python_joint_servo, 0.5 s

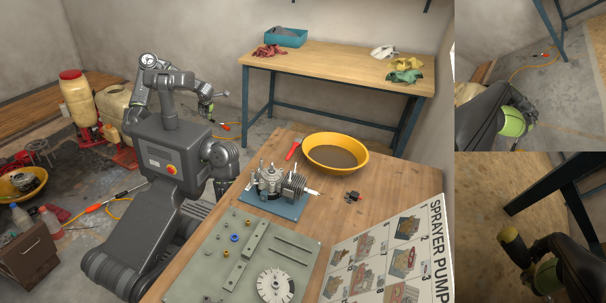R joints -26 16 11 44 1 19 2, 107 -461 70, 1 -30 -95, 100 -9 4, 17, tips 16 32 123, 24 64 124, 6 63 126, -10 43 56, -22 42 51. L joints 130 19 -113 117 90 -88 124, 420 78 702, -1 1 -100, -83 -55 0, 0, tips 14 -41 124, 21 -51 126, 4 -49 125, -12 -51 122, -28 -53 109. Torso joints 49. Base. Camera -716 -658 1476, 70 39 -60, 47 -88 -2
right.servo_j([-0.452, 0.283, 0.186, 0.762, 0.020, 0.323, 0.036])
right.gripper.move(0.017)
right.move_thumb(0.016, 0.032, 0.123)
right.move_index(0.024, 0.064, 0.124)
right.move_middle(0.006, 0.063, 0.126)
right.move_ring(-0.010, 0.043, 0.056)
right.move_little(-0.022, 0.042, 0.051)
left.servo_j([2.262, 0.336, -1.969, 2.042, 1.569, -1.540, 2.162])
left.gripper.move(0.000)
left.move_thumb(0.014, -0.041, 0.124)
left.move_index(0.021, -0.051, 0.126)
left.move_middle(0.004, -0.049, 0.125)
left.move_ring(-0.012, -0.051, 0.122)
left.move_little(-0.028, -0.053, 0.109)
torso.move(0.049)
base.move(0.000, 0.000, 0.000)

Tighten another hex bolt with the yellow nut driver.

right.servo_j([-0.456, 0.280, 0.190, 0.771, 0.020, 0.319, 0.031])
right.gripper.move(0.002)
right.move_thumb(0.014, 0.055, 0.114)
right.move_index(0.023, 0.061, 0.124)
right.move_middle(0.006, 0.043, 0.115)
right.move_little(-0.021, 0.042, 0.051)
left.servo_j([2.263, 0.340, -1.969, 2.045, 1.568, -1.539, 2.163])
left.move_thumb(0.015, -0.044, 0.123)
left.move_index(0.021, -0.049, 0.124)
base.move(-0.058, 0.053, 0.045)
